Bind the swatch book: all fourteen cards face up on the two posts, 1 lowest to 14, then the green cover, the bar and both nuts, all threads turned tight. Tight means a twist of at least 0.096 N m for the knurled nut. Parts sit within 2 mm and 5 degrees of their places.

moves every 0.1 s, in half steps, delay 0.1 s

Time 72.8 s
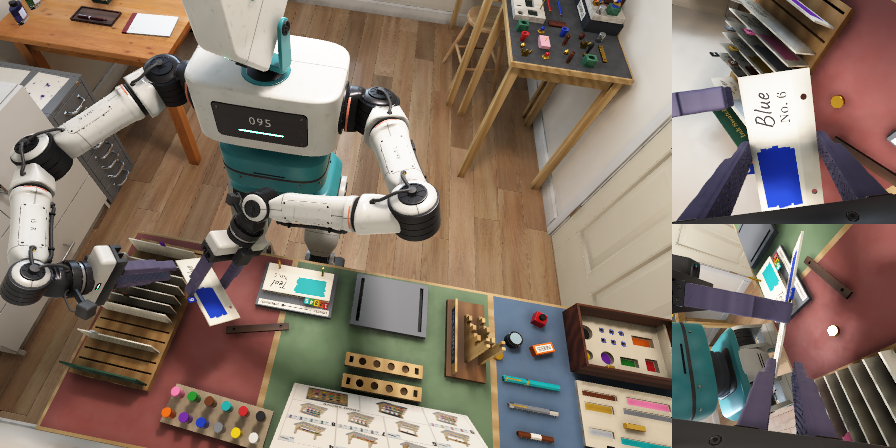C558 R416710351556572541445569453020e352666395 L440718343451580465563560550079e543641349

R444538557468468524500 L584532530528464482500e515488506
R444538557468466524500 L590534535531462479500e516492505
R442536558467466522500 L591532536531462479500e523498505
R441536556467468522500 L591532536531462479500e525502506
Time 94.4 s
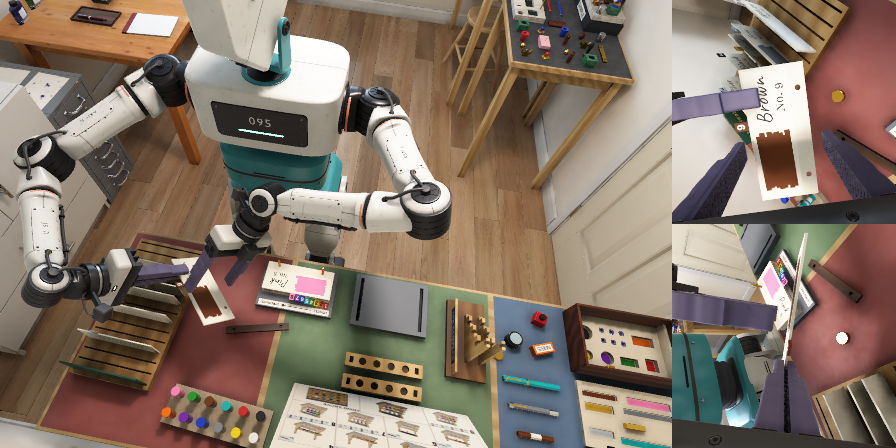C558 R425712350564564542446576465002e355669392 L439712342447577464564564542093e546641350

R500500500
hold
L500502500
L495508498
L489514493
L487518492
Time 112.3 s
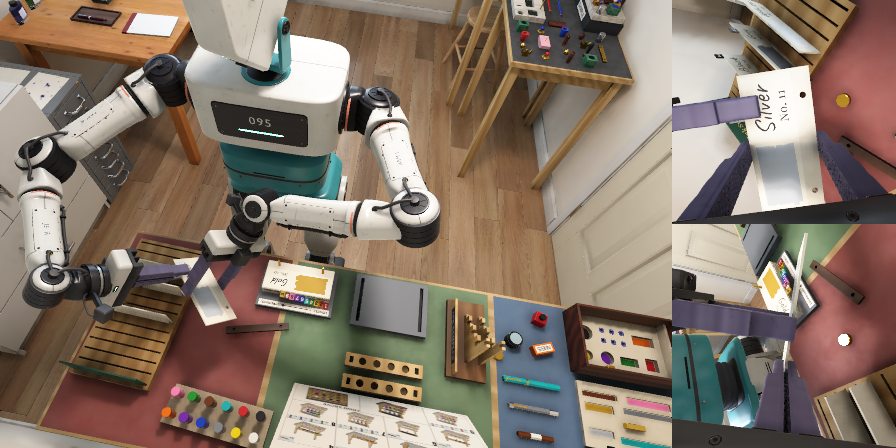C558 R426712350564564542447577464002e356669392 L436716341446577464564564543079e543646349

hold
R500500500
hold
R497498499
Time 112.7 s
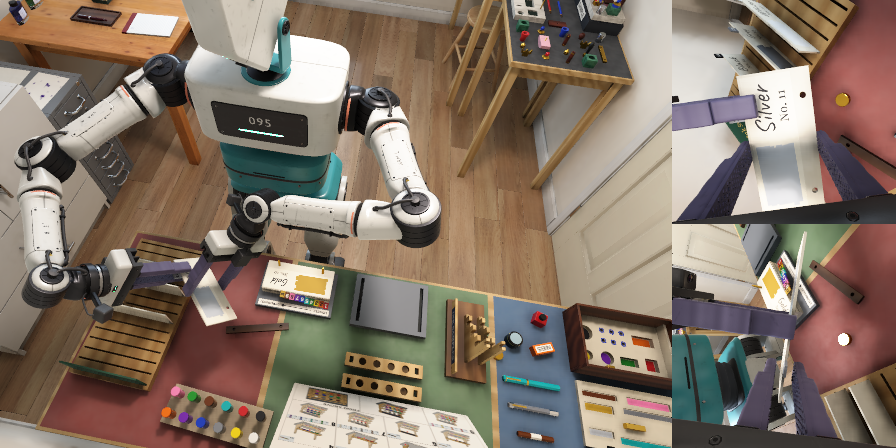C558 R426712350564564542447577464020e355669392 L436716341447577464564564543079e543646349

R483482489
R464464476
R448458471497496503500 L505502502504496499500
R437466477492492507500 L517506507507492496500
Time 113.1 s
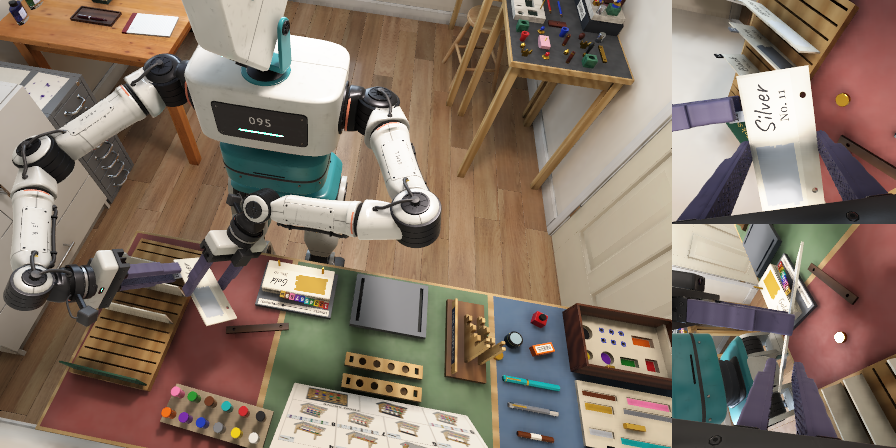C558 R418706346563565542447576463020e357666390 L437716341447577464563564544079e543646349

R439496495481482513500 L543514515514482491500e510486503
R443528518473474520490 L568524525521472487500
R441546526468468524500 L583532533528466482500
R440550527466464524500 L592534534531462479500
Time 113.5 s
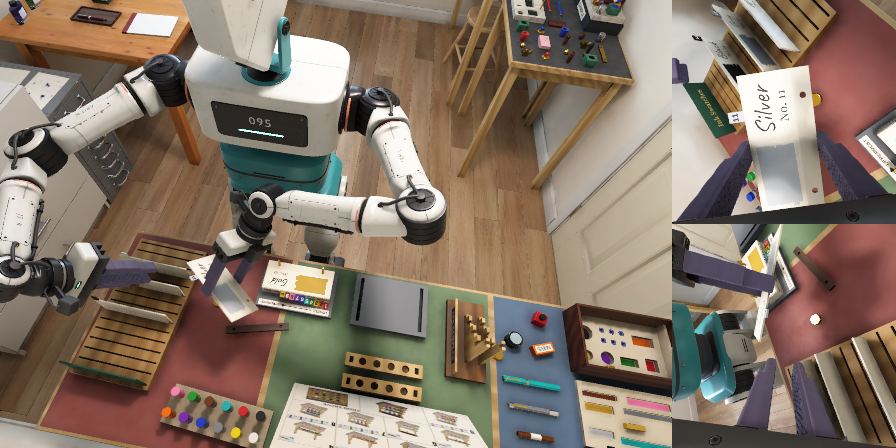C558 R405710348546580538446560440020e353662394 L450721346461586468558550564079e546644349

R437550526464464525500 L595536537531460479500
R437548526464466525500 L595534537531460479500
R437546526466466524500 L596534539533460478500e530500509
R438546523466464524500 L594534540533460478500
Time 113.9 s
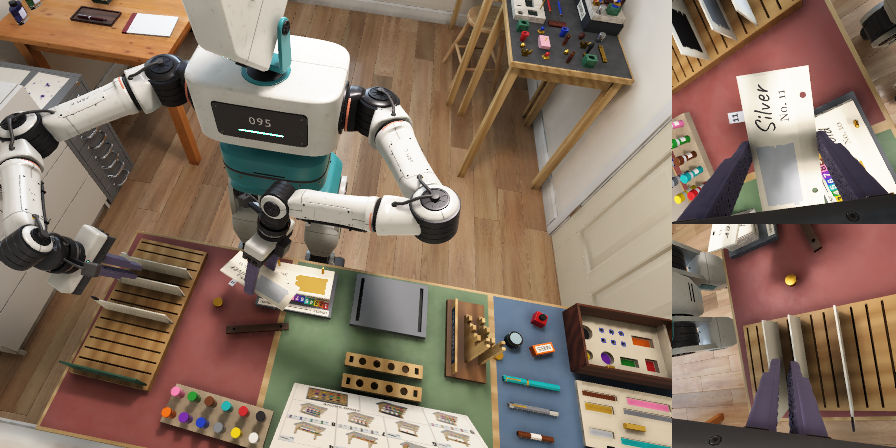C558 R391720353521595523458530415010e344662405 L471729354483597482540524589079e553645351

R441544520466466524500e468494566 L587534538529462479500
R446540521469468521500 L577532535525466481500
R461528516476476517500 L553530524518478485500
R475518508485486512500 L527526512510488492500
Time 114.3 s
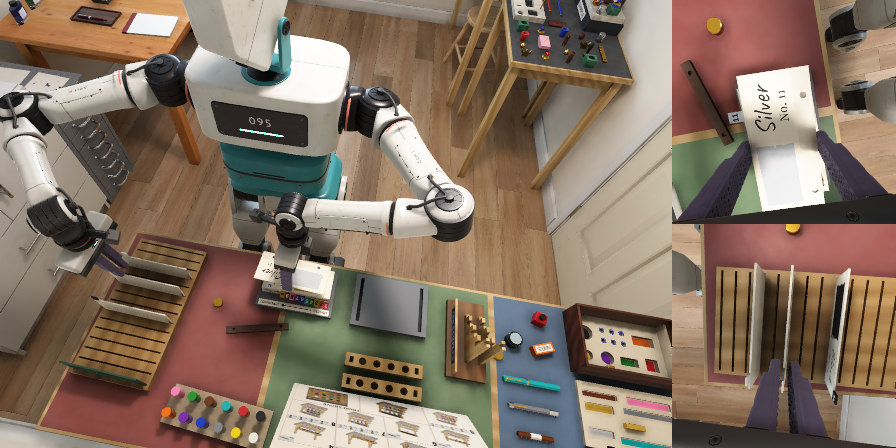C558 R380729358502600503477503403010e338661419 L487736362499600498519502598079e559648353

R488508502493494504500 L511514502
R496504501 L504504501
L500500500500500500500
hold
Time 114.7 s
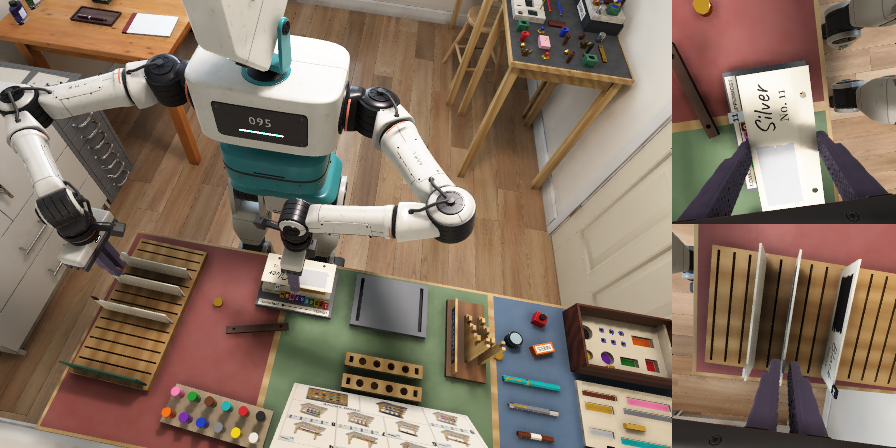C558 R378730358500600499480499402010e338661422 L489738362500600500517500599079e560649353

hold
R500510500 L498506501
R501524502 L496510501
R501540502 L496514499
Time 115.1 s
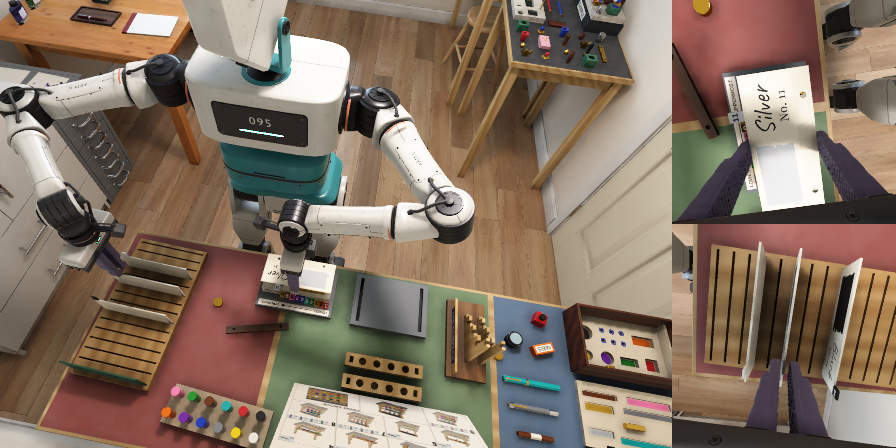C558 R378732358500600500479500402010e338662422 L488739362500600500516500599079e559650353

R500548500 L497516499
R500542500 L500516500
R500530500 L500514500
R500514500500500500500 L500508500
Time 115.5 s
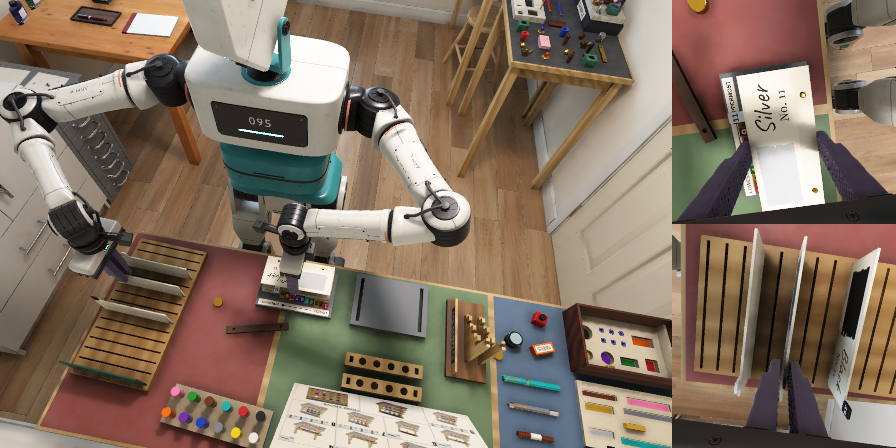C558 R378741358500600500479500402010e338665421 L488742362500600500516500599079e559652352

hold
R500500500
hold
R500500500500500500490 L500502500
L500516500
L500528500501500502514
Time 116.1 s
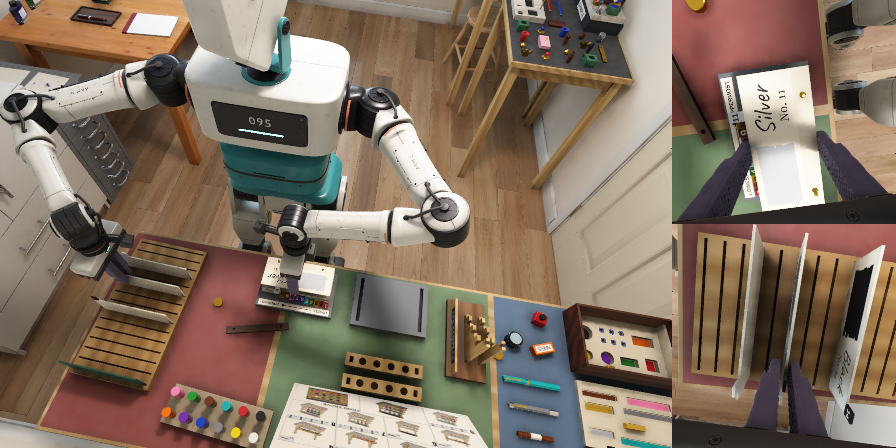C558 R378742358500600500479500402010e338665421 L488744362500600500516500599079e558653352

L500522500
hold
hold
L501500502
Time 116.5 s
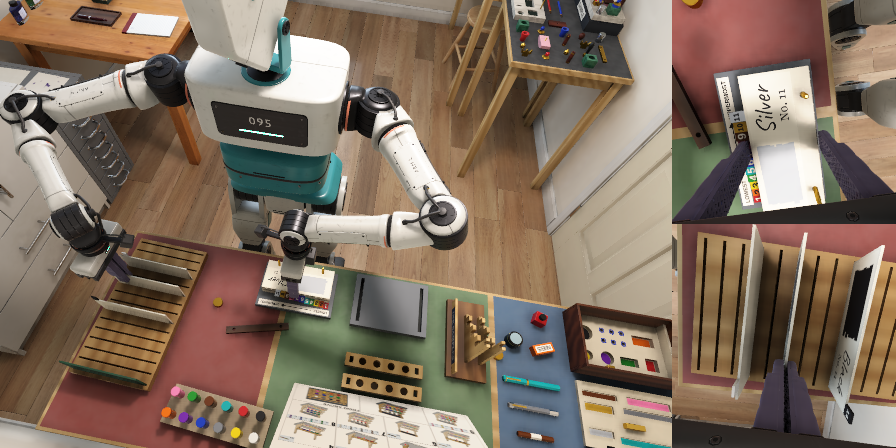C558 R378742358500600500480500402002e338665421 L488747362499600500516500599093e559655352

hold
hold
hold
R500482500 L500478500
R500458500 L499456498499502498500
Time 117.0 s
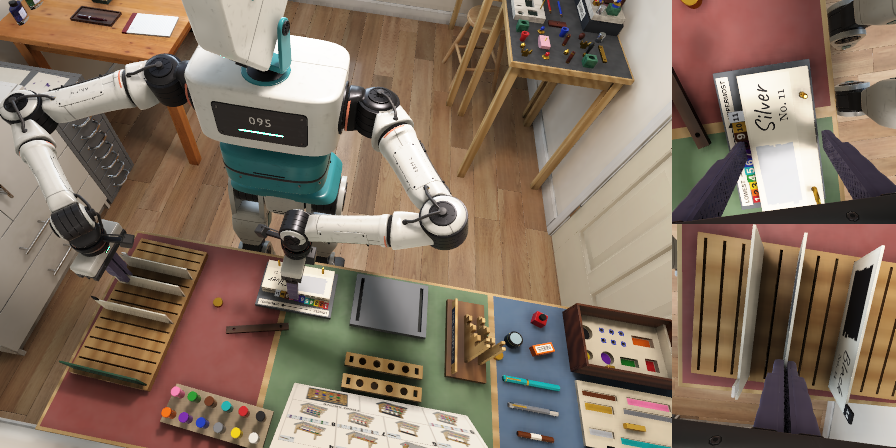C558 R378740358500600500480500402002e338665421 L488745362499600501516500599093e559654352

R500422500 L494442496496504499500
R500396500502500499500 L483438493494508502500e498458501
R508392499506504498500 L468450486490514508500
R520406497511508494500 L450466479483522512500
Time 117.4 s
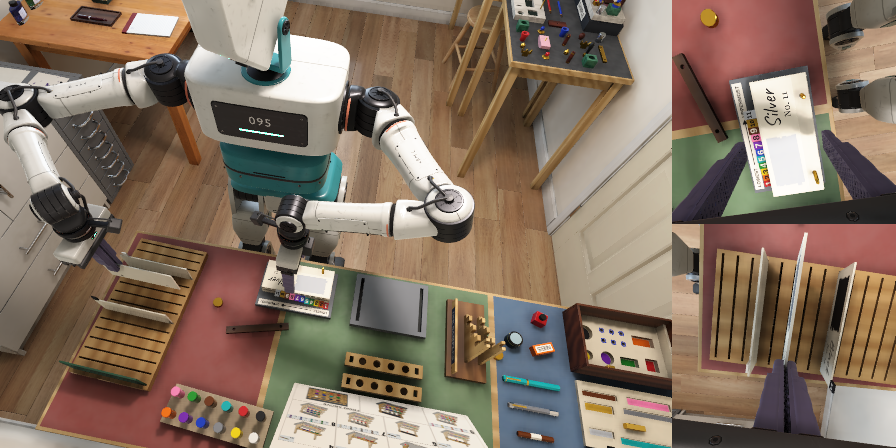C558 R379720358501600501478501402002e338659420 L484733360496600495523505597093e558646353

R540442495519518487500 L438472473477530514500
R561474492528528482500e525494437 L430470469475532515500
R573494490533532478500e527502438 L426468470474532517500
R578502488534534476500e529510443 L426466470475534519500
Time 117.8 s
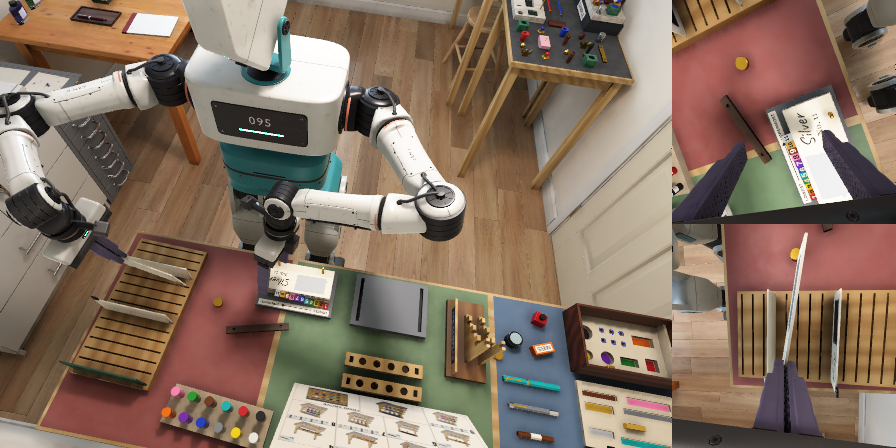C558 R391712357515597519462523410002e343658408 L469726354482596480543526587093e552644351

R578504488534536476500 L427466472474534517500
R580502485534536476500 L426468470474534517500
R580502485534534476500 L427468472474534517500e489494498
R580500485534534476500 L429466472475532519500
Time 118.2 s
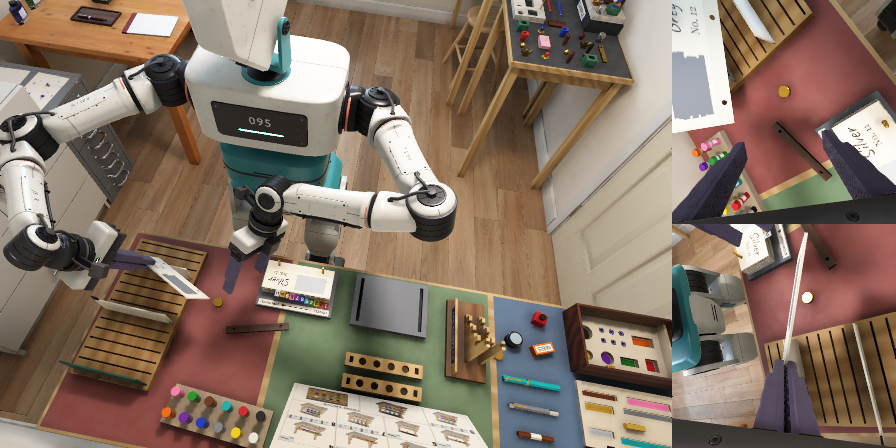C558 R409712354540584537448554433002e350662397 L453719348464588469559548566093e548642350

R577500484534534476500 L432468475476530517500
R571498484530534477500 L440472478479526513500
R553498488522526484500 L457480485487520511500
R533498493513516489500 L474486492492512507500
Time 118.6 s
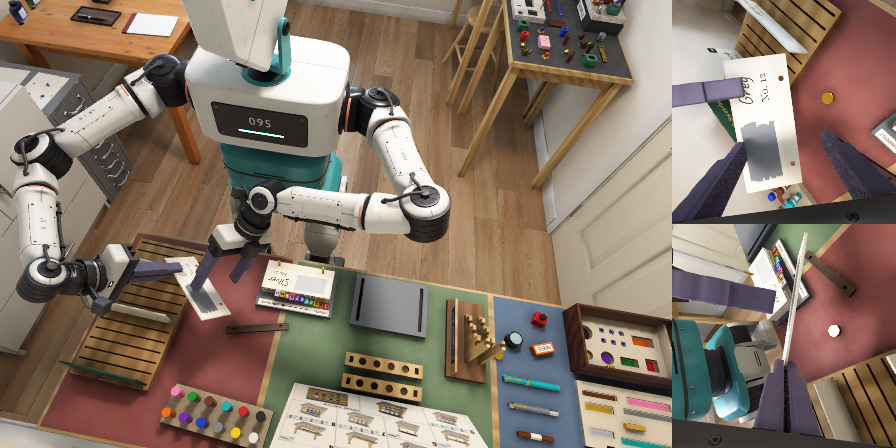C558 R422712351560568542445573459002e354667393 L441713343450579465564561546093e546643350

R516500497506506494500 L490492497495506504500
R504500499501502497500
R500500500 L500502500
hold
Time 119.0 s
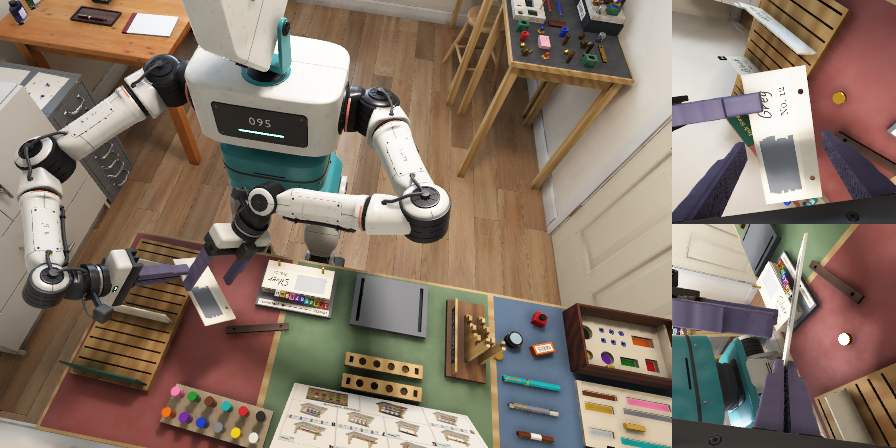C558 R426712350564564542446577465002e355669392 L439712342446577465564564542093e546643350

hold
hold
L495508498
L489516493
L486520490502498499500
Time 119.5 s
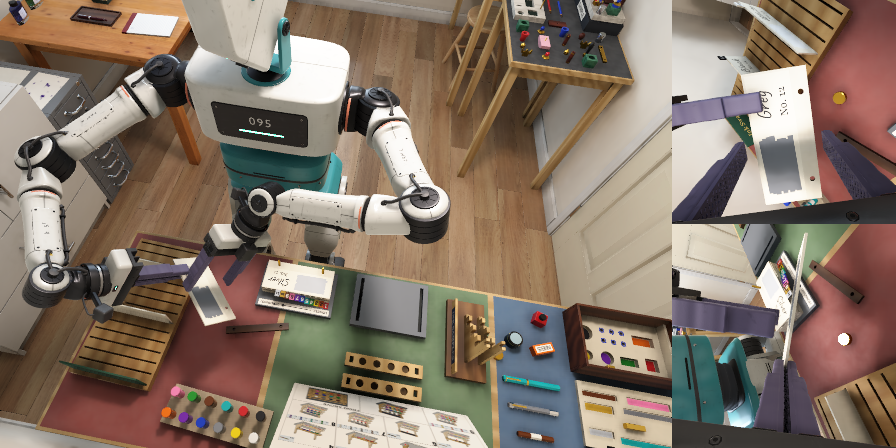C558 R426712350564564542446577465002e355669392 L438713342446577465564564542093e545645349

L487518492502498499460
L492512496500500500460
L497504499500500500460
L500500500500500500500
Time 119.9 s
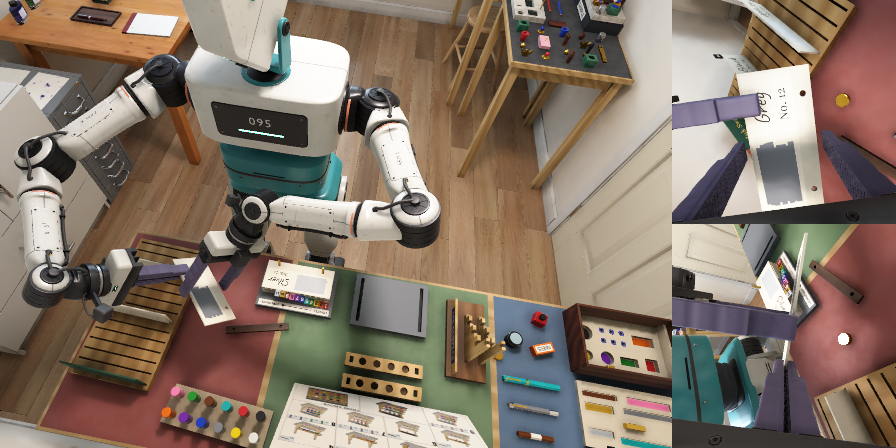C558 R425712350564564542446577465002e355669392 L436716341447577465564564543093e543646349

L500498500500500500460
L502500499500500500490
R500500500500500500518 L502500499500500500490
L500500500500500500490
hold
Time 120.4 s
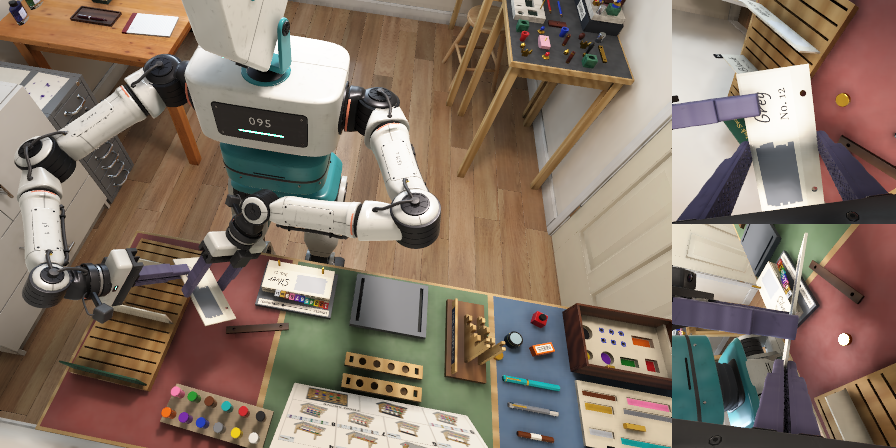C558 R426712350564564542446577465002e355669392 L436716340447577465564564543079e543646349

hold
hold
hold
R497498497
R481482488
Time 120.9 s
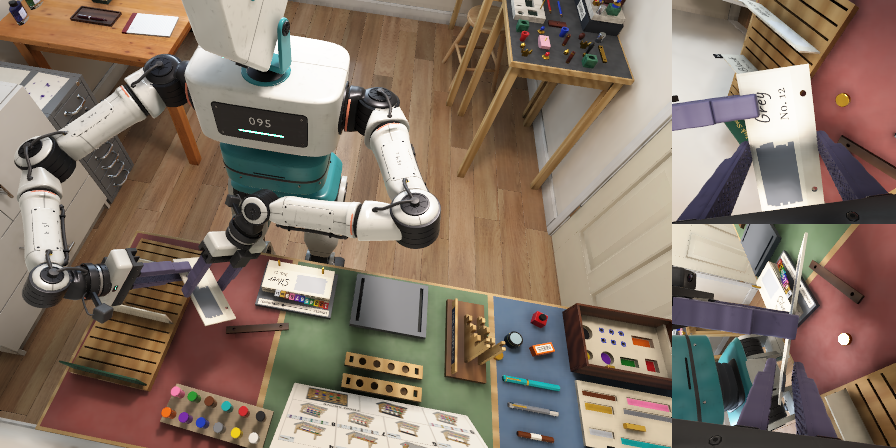C558 R425712350564564542446577465020e355669392 L436716340447577465564564543079e543646349

R465466478 L502500499
R449458475497496503500 L507502502502498499500
R438466481492490507500 L519506506505492496500
R441496506481482513500 L544516517514482491500e510488503
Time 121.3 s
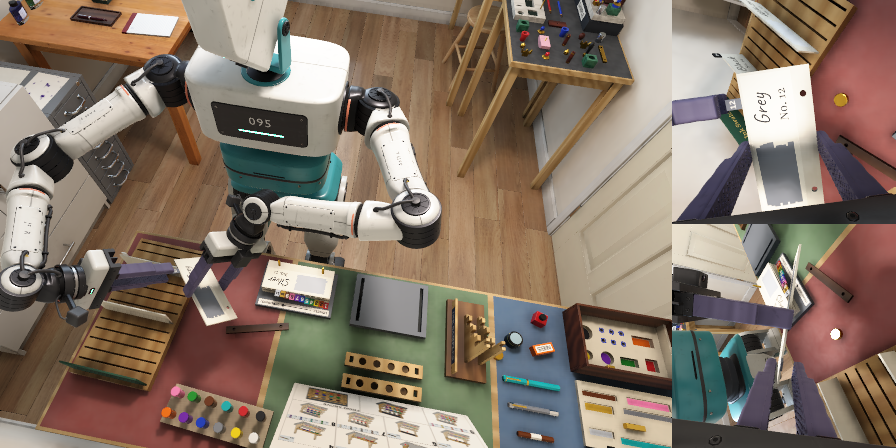C558 R415704345561567542446574461020e356664390 L438717341449578465564562546079e544646349

R446528533473472520490 L568524525523472486500
R446544546468468524500 L583530533528464482500
R444548547466466524500e457486555 L591534536529460479500
R442550547466464524500 L595536537530460477500
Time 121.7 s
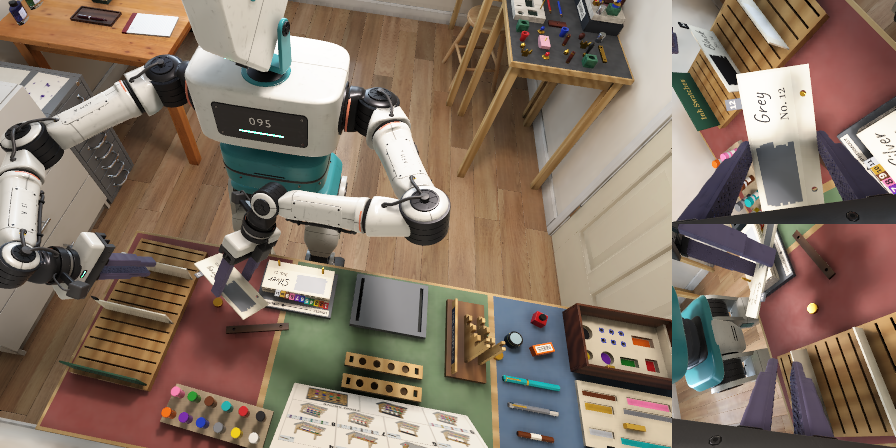C558 R402712354540585536448553433010e348662399 L455723348467590471555543572079e548645350

R442548545464464525500 L595534537533460478500
R442548545464464525500 L596532539531460479500e528502507
R443546545466464524500 L594532540531460479500e530502509
R445542542468466524500 L587534538529462479500
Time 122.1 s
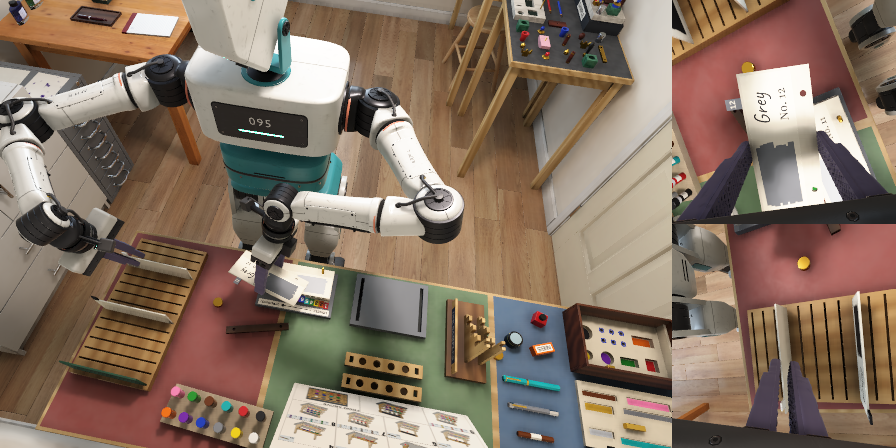C558 R391722362517596520460526412010e341661411 L473729355486598484537520591079e553646351

R450540538469468521500 L576534535525466481500
R464528529478476516500 L553530524517478488500
R477516519486484509500 L529524511510488492500
R490508508493492504500 L512516504505494496500
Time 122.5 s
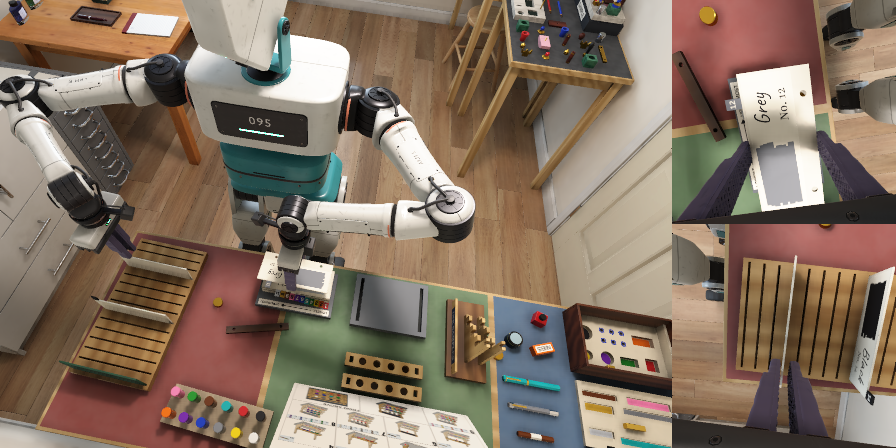C558 R381729370501600501479501402010e335660430 L488737362500600500517500599079e560649353

hold
hold
hold
R500512500 L499506498
R500526500 L500512500
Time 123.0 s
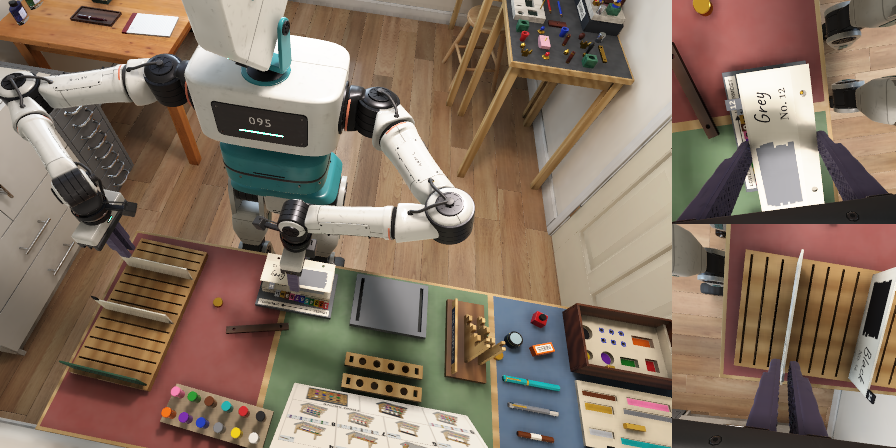C558 R381730370500600500480500402010e335660430 L488738362500600500516500599079e560650353

R500540500 L500518500
R500548500 L500518500
R500542500 L500516500
R500530500 L500512500
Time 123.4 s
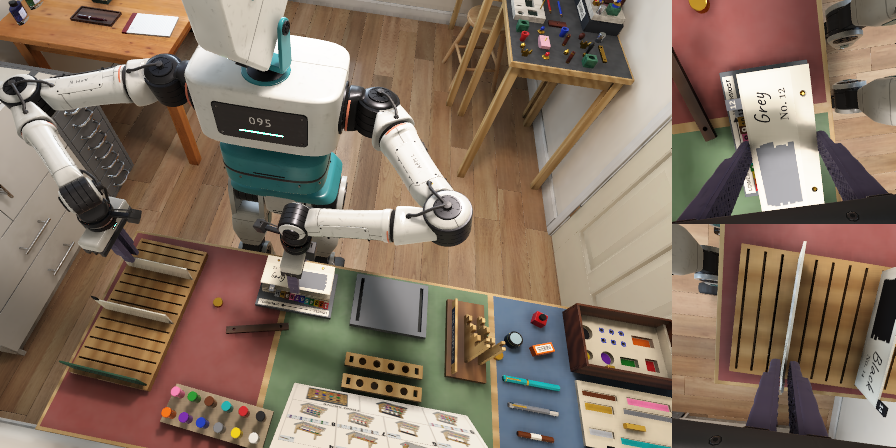C558 R381739370500600500480500402010e336663430 L488742362500600500516500599079e559652352

R500516500
hold
hold
R500500500500500500490 L500512500
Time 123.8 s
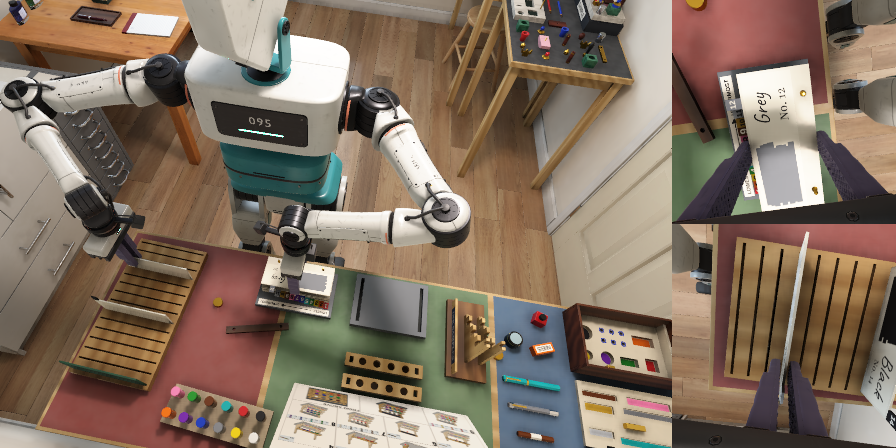C558 R380742370500600500480500402010e336663430 L488743362500600500516500599079e559653352

L500522500501500502514
L500516500
hold
hold
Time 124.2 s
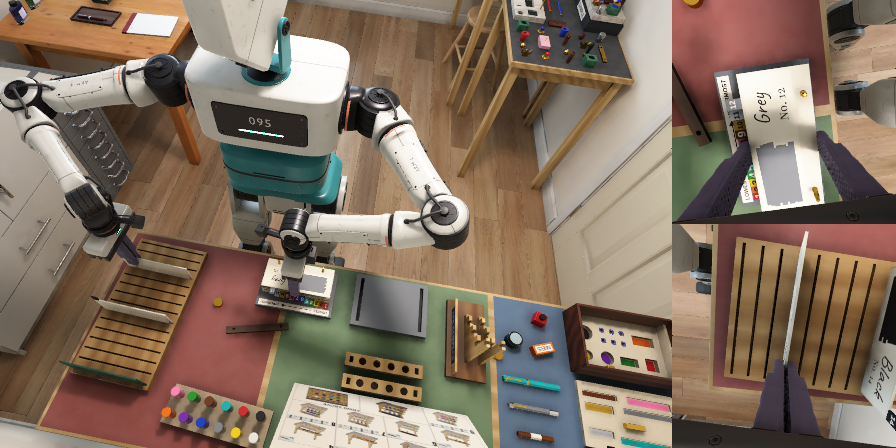C558 R380742370500600500480500402002e336663430 L488746362499600501516500599089e559655352

hold
hold
R500480500 L500480500
R500456500 L498456501497500499500
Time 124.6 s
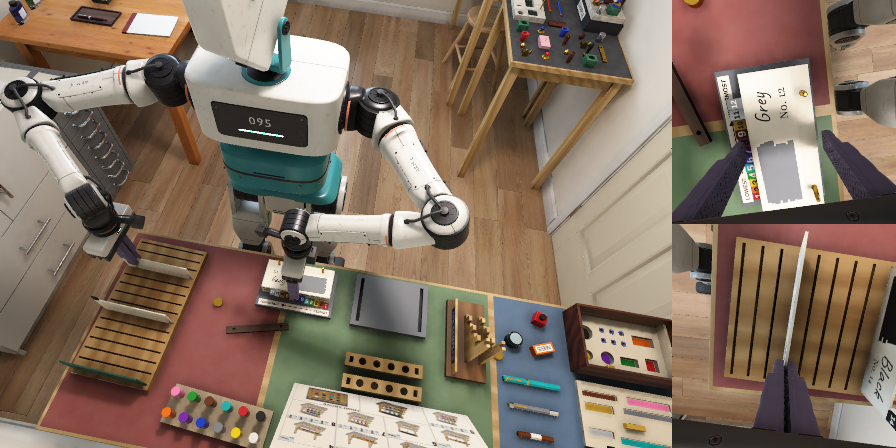C558 R380740370500600500480500402002e336663430 L488744362499600501516500599093e560654353

R500422500 L492442496496504501500e499462503
R502396499502502499500 L483440493495508504500
R508392497506504498500 L468450486488516508500
R519408494511508494500 L451464481482524510500
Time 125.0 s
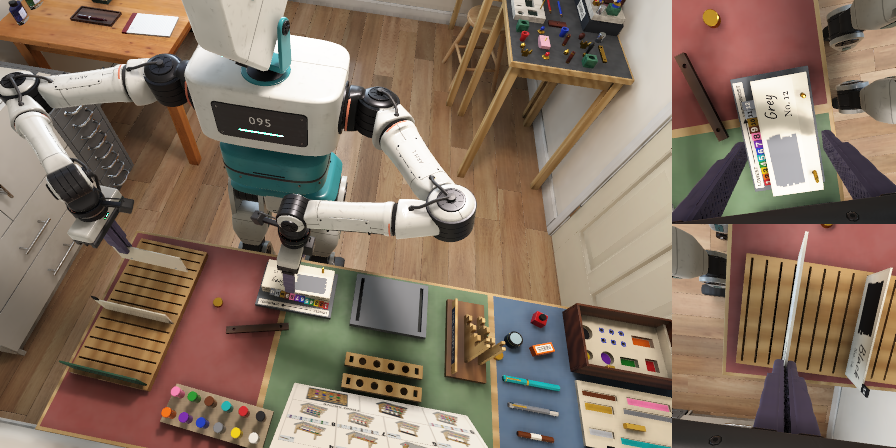C558 R381720370501600501479501402002e336659429 L484732360496600495523506597093e559646353

R538442483519518487500 L438468475477530514500
R557474474527528480500 L433466472476532517500
R570494470533534478500e526502421 L433462472474532517500
R574502468534534476500 L431462473474534517500e482484498
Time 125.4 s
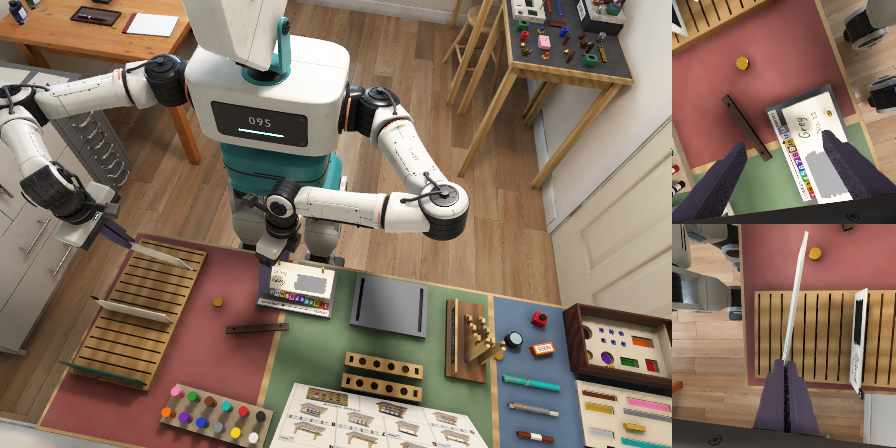C558 R393712365515597519462524410002e340658414 L470724355482596479543527586093e554643352

R575502466534536476500 L430462473474534517500e484486497
R575502466534536476500 L430460473474532517500e490488497
R575502466534536476500 L432460475476532517500
R575502466534536476500 L430464475476532517500
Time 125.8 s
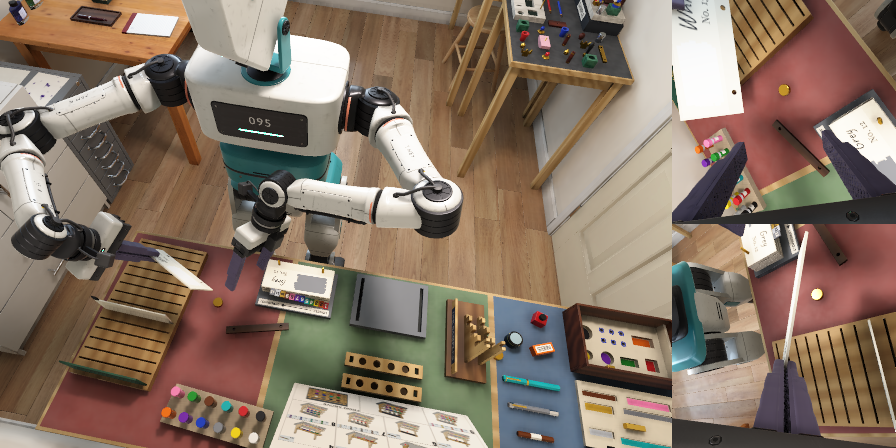C558 R409712358540584537448554434002e348662400 L455715349464588468558548566093e550641351

R572500465532534476500 L428474474476532517500
R568498464530532477500 L431486473480528515500
R550498472522524484500 L448494478485520512500
R531500485513516489500 L468498488492512507500
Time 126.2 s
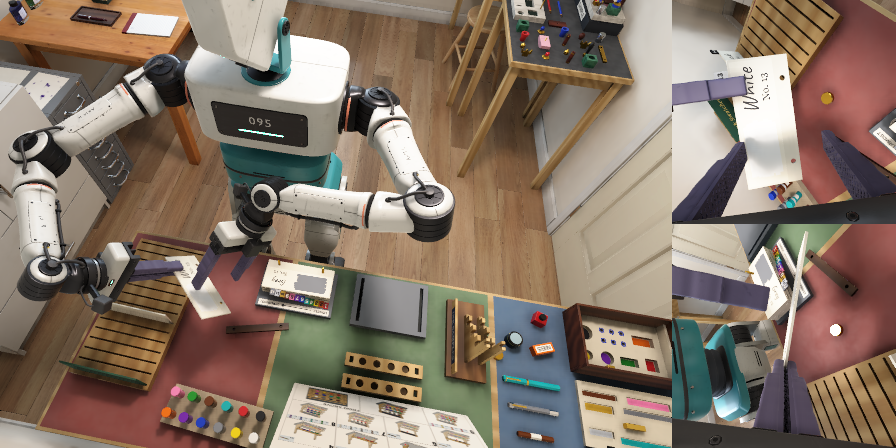C558 R423712351561567543446574461002e355668392 L441712343448578465564563545093e547644350

R514500493 L485500494495504504500
R506500498502502499500
L500500500500500500500
hold
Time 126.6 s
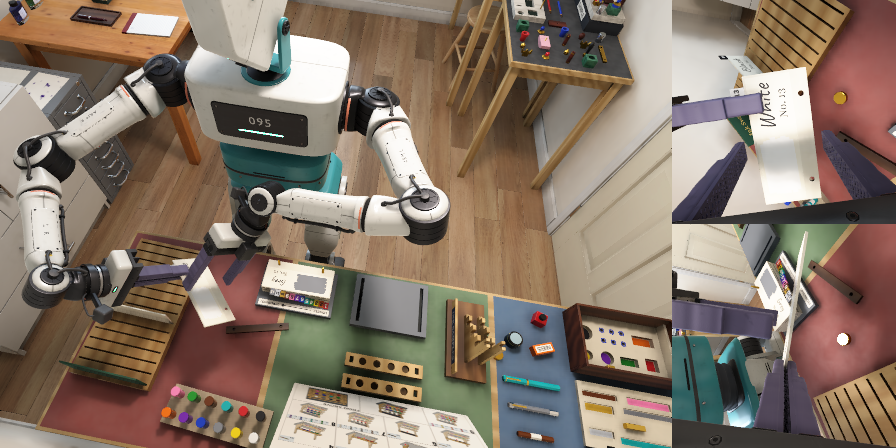C558 R426712350564564542446577465002e356668391 L439712342446576464564564542093e546644349

R498500501
hold
hold
L496510495
L490518491
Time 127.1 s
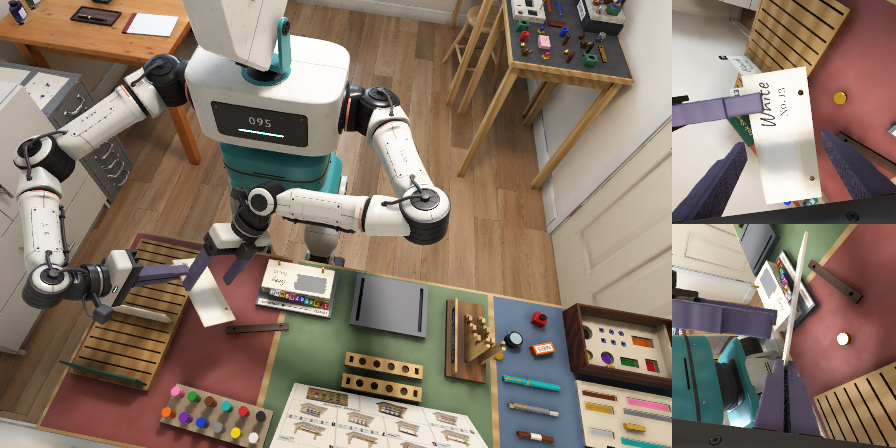C558 R425712350564564542446576465002e355668392 L439712342446576464564564542093e546644349

L486520490
L487518492501500502460
L492512494503500501460
L497504499500500500460
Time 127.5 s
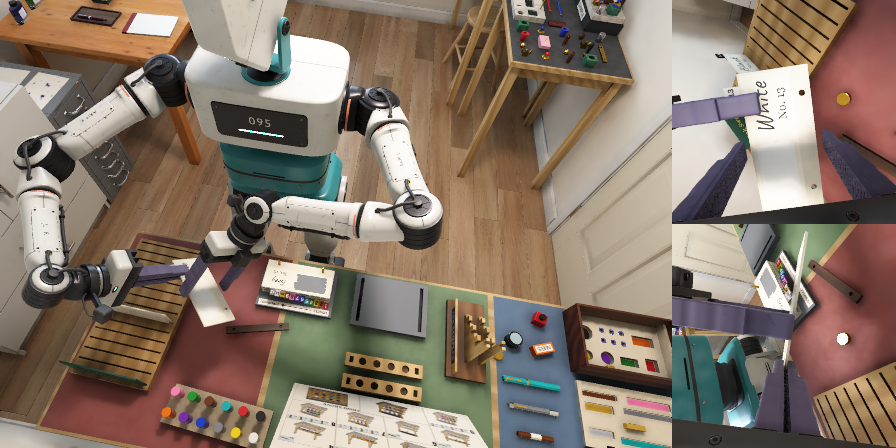C558 R425712350564564542446576465002e355668392 L436716340446577465564564543079e544648349

L502500499500500500460
R500498500500500500518 L500500500500500500490
L500500500500500500490
R500500500 L500500500500500500490
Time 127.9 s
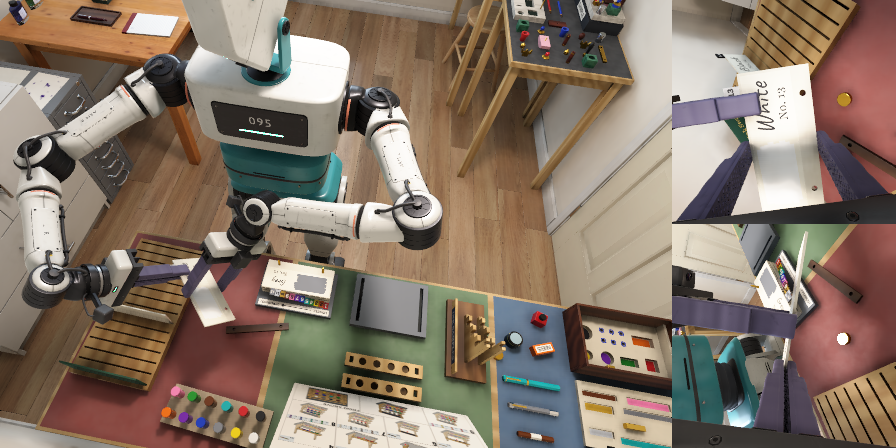C558 R425712350564565542446576465002e356668391 L436716340446576465563564543079e544648349

hold
hold
hold
R497498499
R481482488
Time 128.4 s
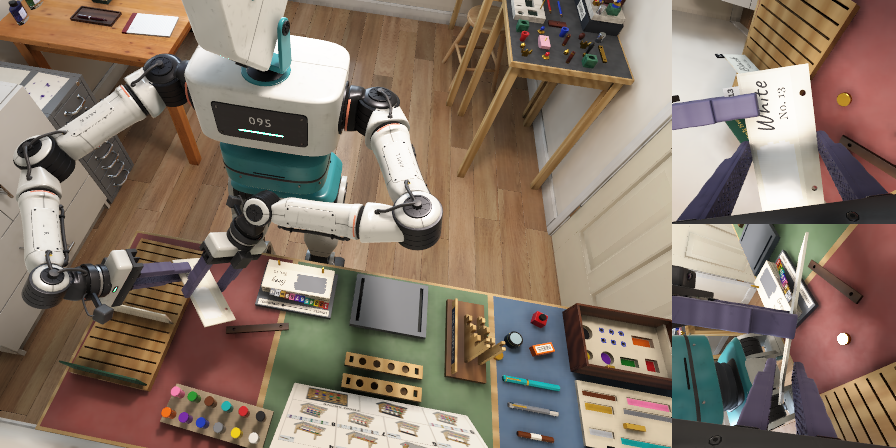C558 R425712350564564542446576465020e355668391 L436716340446577465564564543079e544648349

R464464476 L502500499
R447458469496496501500 L507502502501496497500e500490500
R436466469491492505500 L519506506507492496500
R434496480481482513500 L542516517514482491500
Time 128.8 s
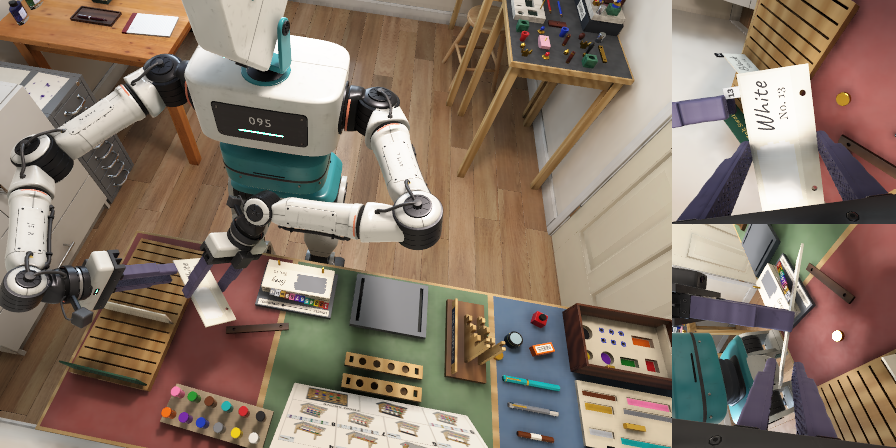C558 R418706345563565542446576463020e357665390 L436716340447577465563564544079e544647349

R439528494473472520490 L568526525521472487500
R436546499468468524500 L585532532527464480500
R432550498466466524500 L591534536531462479500e515490506
R429550497464464525500 L593534538531460479500
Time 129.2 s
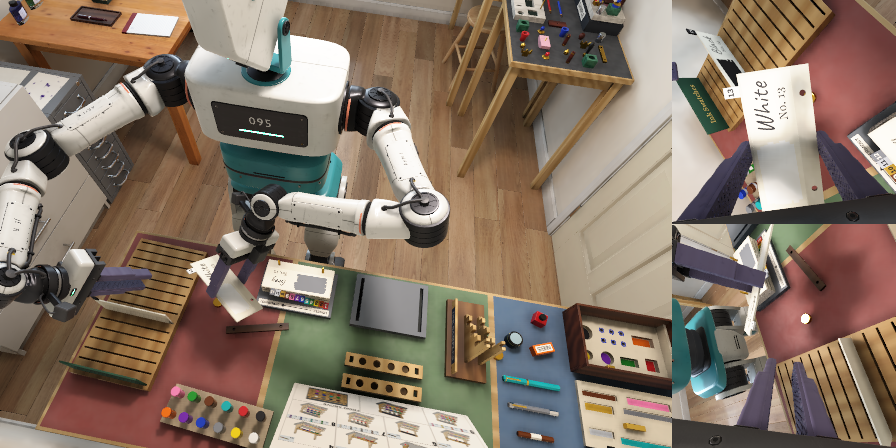C558 R402711343543582537447557437011e355661391 L452722346464588469557547568079e548646350

R432548494464464525500 L596534539531460479500
R432548494464464525500 L597534541533460478500
R432546494464466525500 L593532542533460478500
R434544493466466524500 L586532540529462479500
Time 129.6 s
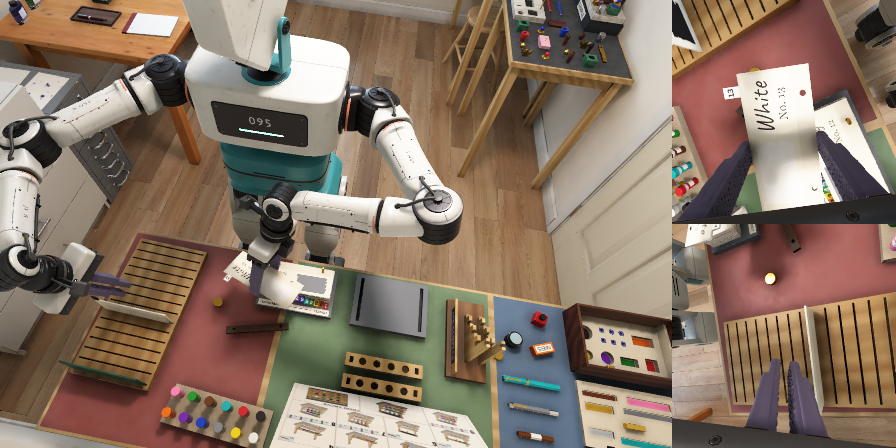C558 R387722341518596521461527412010e348661399 L473730355486598484537520591079e556647352

R440540493467468522500 L576532535525466481500
R456530494476476517500 L555530524518476485500
R472518497484486510500 L529526511510488492500e505506502
R487508498493494504500 L512516504
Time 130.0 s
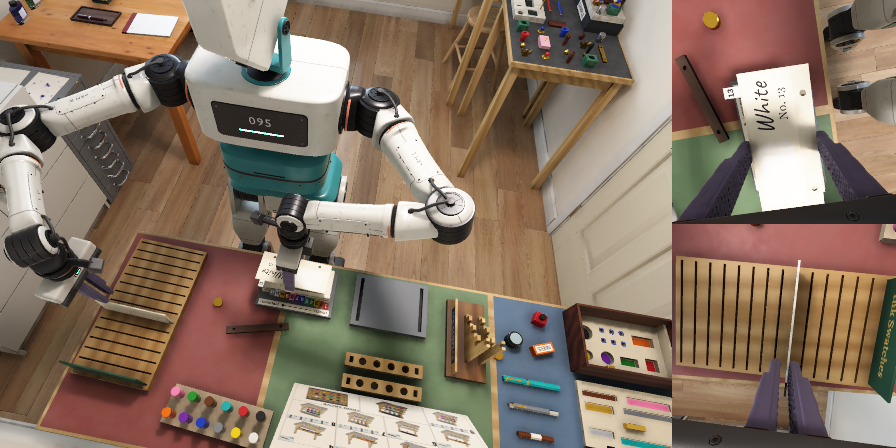C558 R375729340501600502478502402010e343662408 L488736362499600499517501598079e560650353

hold
L500500500500500500500
R500500500500500500500
R500502500 L498502501
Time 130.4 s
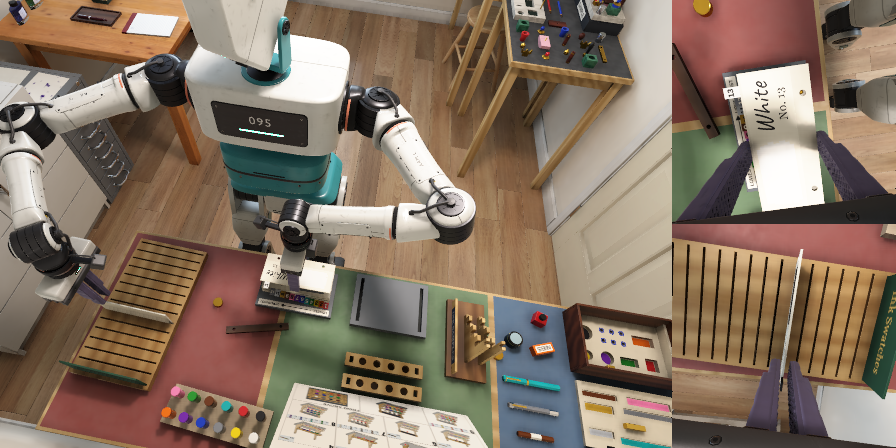C558 R374730340500600500480500402010e343662408 L488738362500600500517500599079e560650353

R500512500 L498506501
R500524500 L500512500501500502500
R502538499 L500516500
R502548499 L500516500
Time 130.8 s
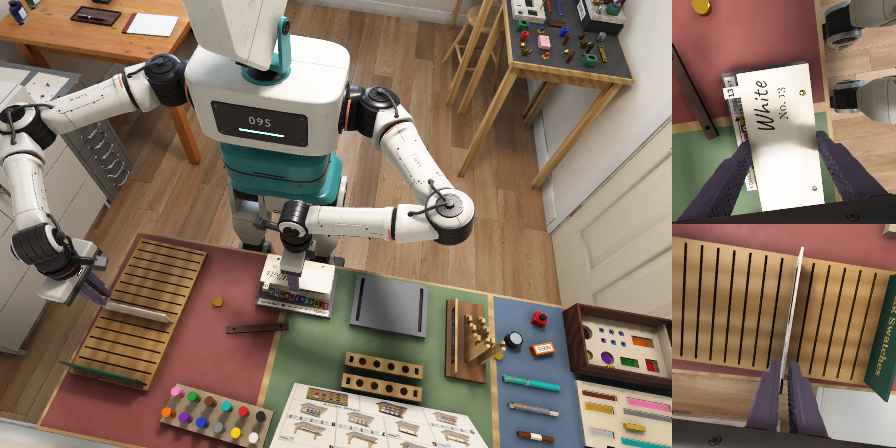C558 R374734340500600500480500402010e343663408 L488739362499600500517500599079e561652353

R500544500 L500514500
R500530500 L500512500
R500514500
R500504500
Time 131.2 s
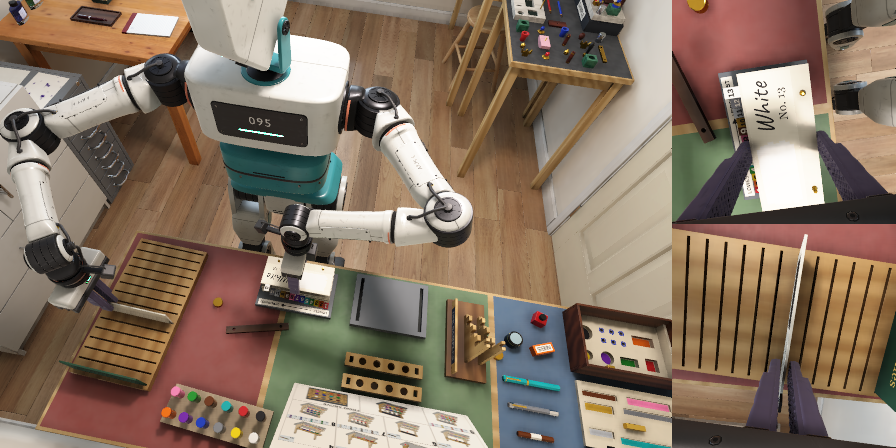C558 R374742340500600500480500402010e344666408 L488742362499600500517500599079e560653353

hold
hold
R500500500500500500490 L500510500
L500520500500500500514
L500516500
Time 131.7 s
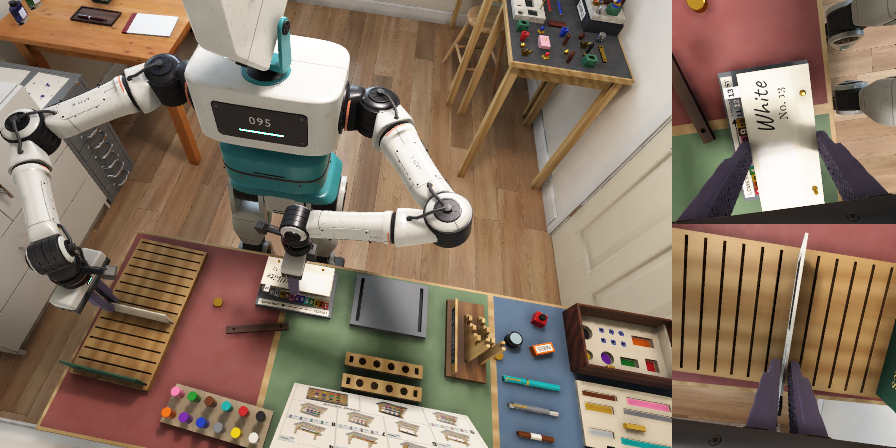C558 R374742340500600500480500402010e344666408 L488744362499600500517500599079e560654353

hold
hold
hold
hold
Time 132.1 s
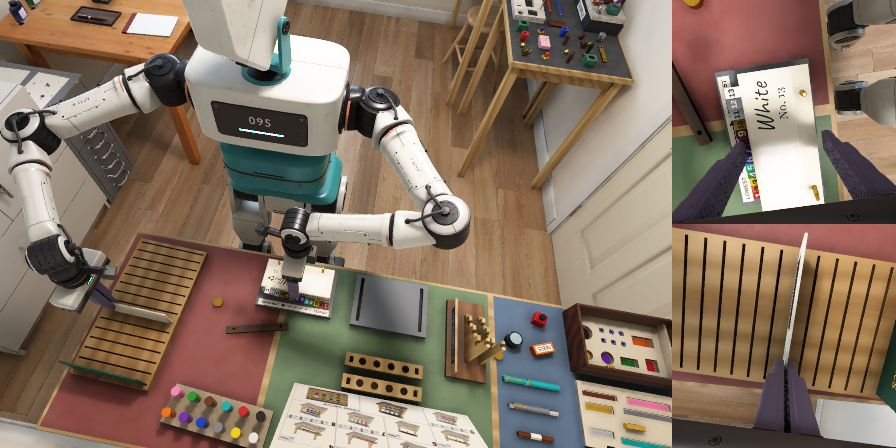C558 R374742340500600500480500402002e344666408 L488745362499600500517500599093e560655353

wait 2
R500480500 L500476500
R500456500 L499454498
R500422500 L492444496496504501500
R502396499e497462499 L483446493492508503500
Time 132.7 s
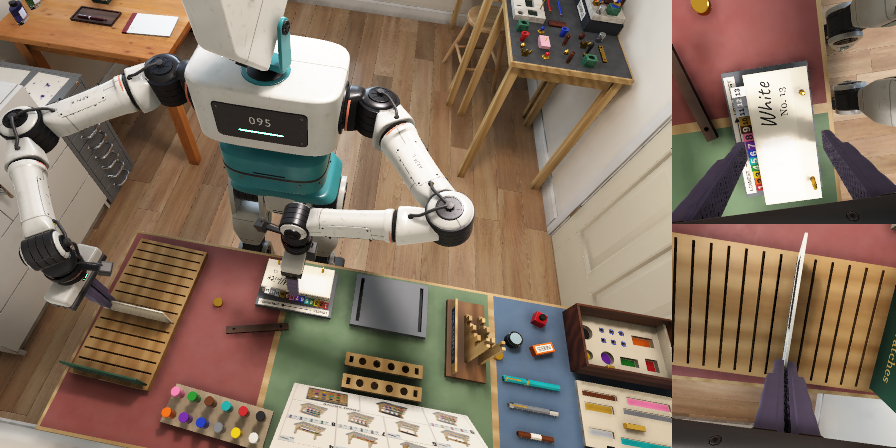C558 R374732340500600500480500402002e343663408 L488737362499600499518501598093e561651353

R510392503506504498500e502456489 L463458485487516506500
R521408506511510494500 L447470476482524510500
R544442510519518487500 L435472471477530514500
R565474516527526480500 L428468470474532517500e477480493
